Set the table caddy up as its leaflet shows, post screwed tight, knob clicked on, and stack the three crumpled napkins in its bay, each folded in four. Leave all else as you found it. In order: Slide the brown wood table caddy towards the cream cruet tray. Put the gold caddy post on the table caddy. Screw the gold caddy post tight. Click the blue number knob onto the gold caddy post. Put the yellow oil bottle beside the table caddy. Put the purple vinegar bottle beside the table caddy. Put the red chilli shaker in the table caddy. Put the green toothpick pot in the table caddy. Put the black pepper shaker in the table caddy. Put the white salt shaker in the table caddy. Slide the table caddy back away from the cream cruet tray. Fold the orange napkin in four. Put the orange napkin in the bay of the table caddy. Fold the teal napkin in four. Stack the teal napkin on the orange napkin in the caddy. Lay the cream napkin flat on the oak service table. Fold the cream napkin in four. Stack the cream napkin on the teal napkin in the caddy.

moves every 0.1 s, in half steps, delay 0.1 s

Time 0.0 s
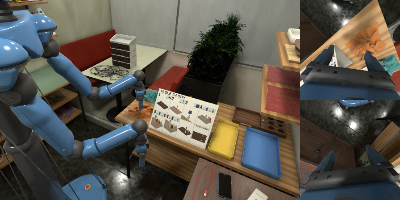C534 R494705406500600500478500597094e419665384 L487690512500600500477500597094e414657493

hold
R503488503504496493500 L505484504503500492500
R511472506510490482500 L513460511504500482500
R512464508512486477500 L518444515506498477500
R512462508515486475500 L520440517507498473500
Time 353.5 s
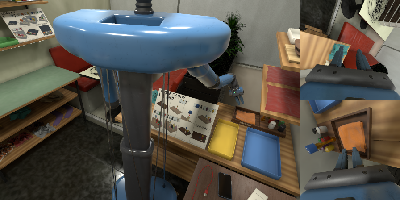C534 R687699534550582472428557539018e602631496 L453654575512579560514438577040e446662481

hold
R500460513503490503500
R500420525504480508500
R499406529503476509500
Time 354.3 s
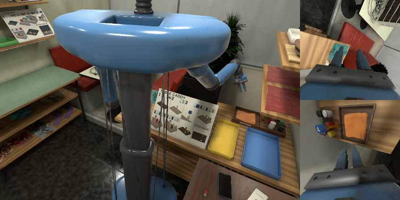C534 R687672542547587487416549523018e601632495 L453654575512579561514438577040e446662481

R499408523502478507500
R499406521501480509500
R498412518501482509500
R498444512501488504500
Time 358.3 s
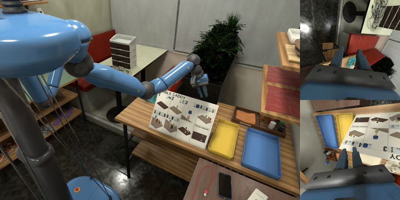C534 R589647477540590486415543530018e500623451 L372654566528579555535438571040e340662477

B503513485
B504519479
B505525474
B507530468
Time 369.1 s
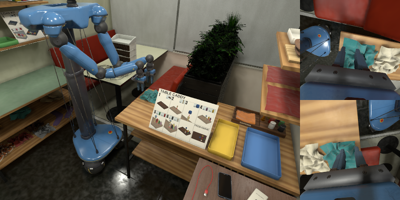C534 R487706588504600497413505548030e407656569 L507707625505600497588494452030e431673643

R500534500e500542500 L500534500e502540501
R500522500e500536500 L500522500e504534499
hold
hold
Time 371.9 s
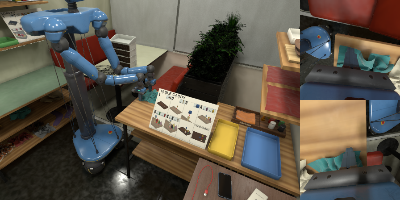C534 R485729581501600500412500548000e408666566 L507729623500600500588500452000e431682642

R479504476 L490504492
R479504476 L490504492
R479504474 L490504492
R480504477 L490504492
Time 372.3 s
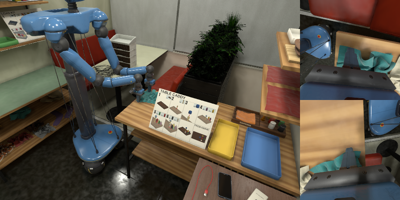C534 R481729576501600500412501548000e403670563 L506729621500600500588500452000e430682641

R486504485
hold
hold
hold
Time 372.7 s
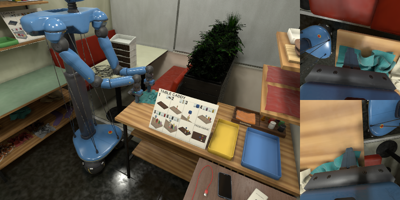C534 R479729574501600500412500548000e400672561 L505729620500600500588500452000e429682641

R489504484 L489504488
R477504467 L479504476
R471506461 L474504472
R471506461 L474504472
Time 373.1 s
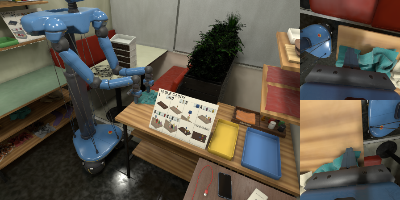C534 R476729570501600500412500548000e398674560 L502729618500600500588500452000e427683641

R468504464 L474504472
R467506466 L473504474
R467506466 L472504476
R465506467 L472504478
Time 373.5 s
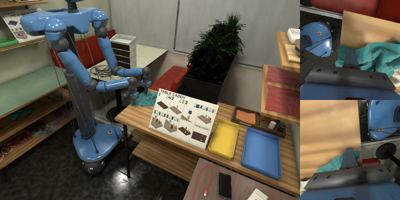C534 R469729561501600500412501548000e390679556 L496729611500600500588500452000e423684640

R464506469 L470504477
R463506471 L470504477
R462506470 L469504479
R462506475 L470504482
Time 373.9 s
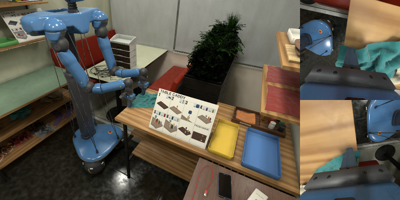C534 R463729556501600500412501548000e384681554 L491729607501600500588499452000e420685640

R476506483 L481504487
R490506492
hold
hold
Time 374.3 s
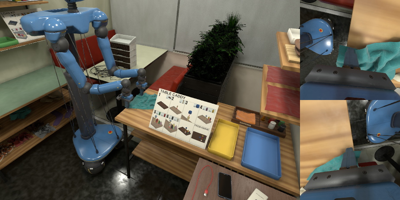C534 R459729553501600500412501548000e380683553 L488729605501600500588499452000e418685640

hold
R494506500
R491506501
hold
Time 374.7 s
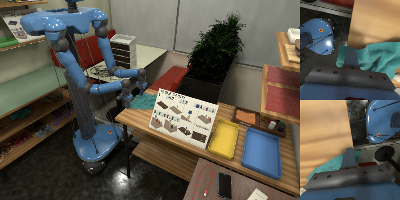C534 R459729553501600500412501548000e380683553 L488729605500600500588500452000e418685640

hold
hold
R494486504497500497500 L496486501497500495500
R493468508493500489500 L491468503493500489500
R486466516488500479500 L482464511488500479500
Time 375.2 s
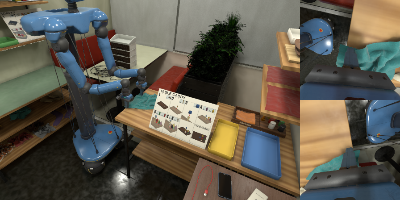C534 R458728554502600499412502548000e378683554 L488728605502600499588498452000e417686641

R479474525484500471520 L471474518484500471520
R475480525482500466500 L466482518482500466500
R475488523480500466536 L469488517480500466536
R478498520482500466500 L474498514482500466500
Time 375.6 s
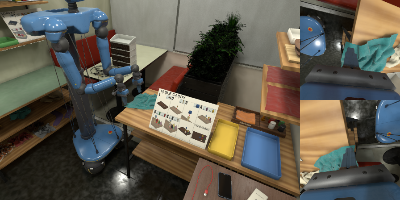C534 R454722558522597488415525546000e365686555 L482722608522597488585475453000e401688649

R483506518482500466500 L479506512482500466500
R484512516482500466500 L482512511482500466500
R485516514482500466500 L484514509482500466500
R489518509482500466500 L487516506482500466500
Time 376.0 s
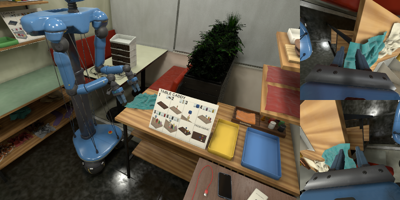C534 R450722562546585475425552541036e349688553 L477723611545586475575449458036e379685659

R494518504482500466500 L492518504480500466500
R499524502482500466500 L497524501480500466500
R503528499483500469500 L504526499482500466500
R508524494484500471500 L510522495483500469500
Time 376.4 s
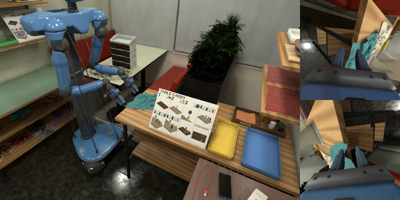C534 R449727564566566464442575532036e339687548 L475727612565567464559426468036e364679664

R518516491487500477500 L518516489486500474500
R530508485492498485500 L531508483492500485500
R539500479 L541498480
R527498484 L528496486
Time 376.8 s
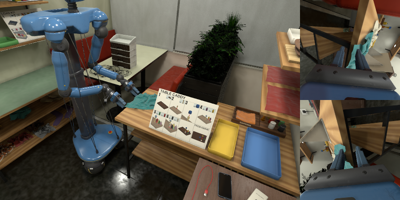C534 R454731561576550459456587524036e340687548 L480730609576550458544413475036e366680663

L510500495500500500500
hold
hold
hold
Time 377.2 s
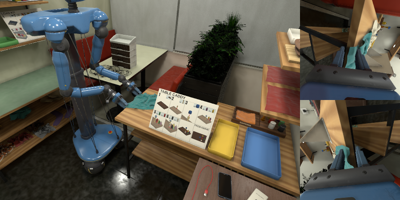C534 R456731560576550459456587524036e341687549 L483731608576550458544413475036e367681663

hold
hold
hold
R499500502
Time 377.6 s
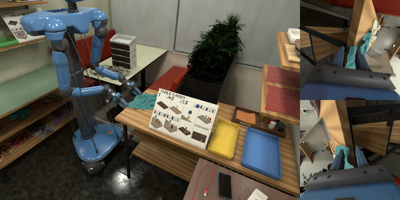C534 R456730560576550459456587524036e341687549 L483730608576550458544413475036e367681663

R499500502 L498498499
hold
hold
R503496499500500500484 L503496499500500500484
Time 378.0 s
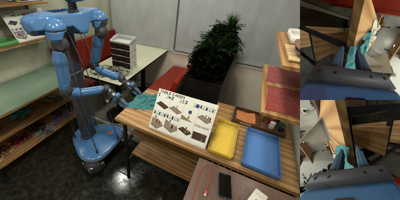C534 R456730560576550459456587524036e341687549 L483730608576550458544413475036e367681663

R505492497500500500464 L505494497500500500464
R505492497 L505492497
R503494497 L503494499
R501496498 L503496499
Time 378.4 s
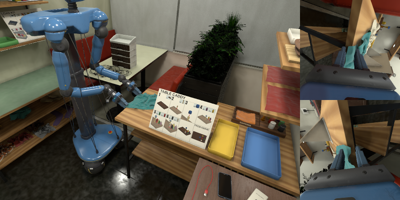C534 R457729559576550459456587524032e341687549 L483729608576550458544413475022e368681663

R500498500
L500498500
hold
hold
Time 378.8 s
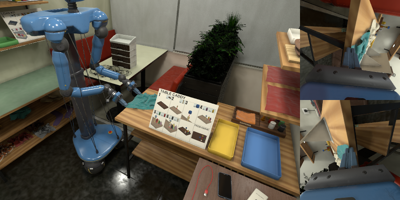C534 R457728559577549459457587524002e341687549 L484729608576550458544413475002e368681663

hold
R498496499e502490501 L500492500e500490500
R498480499e502476501 L500476500e500476500
R500464500e502464501 L500462500e500464500
R500452500e500460500 L500452500e499458502
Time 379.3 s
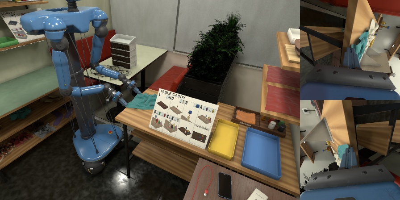C534 R457726559576550459456587524002e341685549 L484726608576550458544413475002e368679663

R500448500e500458500 L500448500e499458502
R498454499e500460500 L500454500e499458502
R500460500e500460500 L500460500e500460500
R500462500e502460501 L500462500e500460500
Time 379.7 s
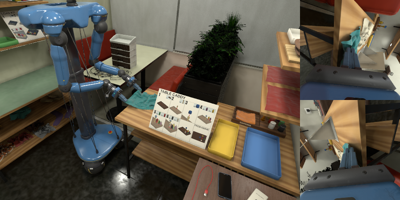C534 R457716559576550459456587524002e341676549 L484715608576550458544413475002e367669663

R500460500e502460501 L500462500e500460500
R500460500e500460500 L500460500e500460500
R500466500e502460501 L500464500e502460501
R500478500e502466501 L500478500e503466499
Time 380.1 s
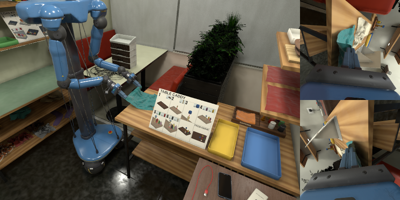C534 R457707559576550459456587524002e341667549 L484707608576550458544413475002e367660663

R500492500
L500500500
hold
hold
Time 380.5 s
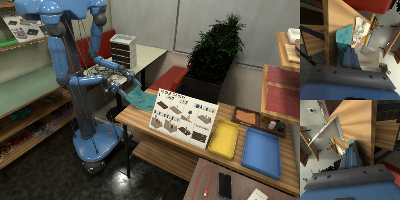C534 R457704559576550459456587524002e341662549 L484704608576550458544413475002e368656663

hold
hold
R502466488 L505466491
R506434475501502503500 L511434480501500503500
R506422468501502504500 L512424477501498504500
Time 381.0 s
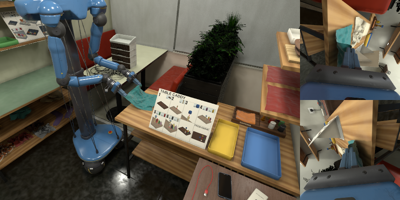C534 R457699557576550459456586524002e340662549 L484699606576550458544414475002e369656664

R507424467 L511426474
R506424462501500503500 L508426471501500503500
R505424461 L505426468
R494428460 L495428465
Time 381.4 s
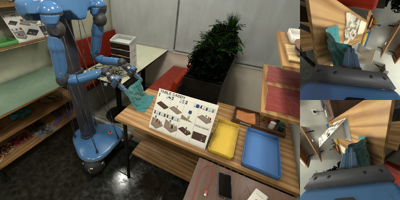C534 R459684551575553459454585525002e339662550 L486685601575552459546415475002e373658664

R483432456498502499500 L485430463
R471436454499502497500 L475434460
R463440452 L470440458499500497500
R461448447499500497500 L465446452
